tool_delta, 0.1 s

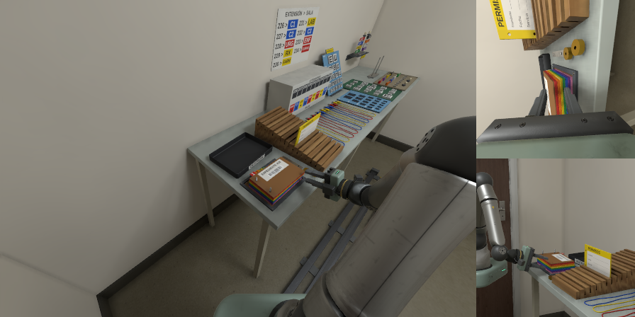R 282 528 481, -63 32 71, 22 95 -23, 34. Base. Head 0 42. Camera 588, 0 67 74, 100 0 0

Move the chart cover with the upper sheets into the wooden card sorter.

R500501501501498501500 B500500500
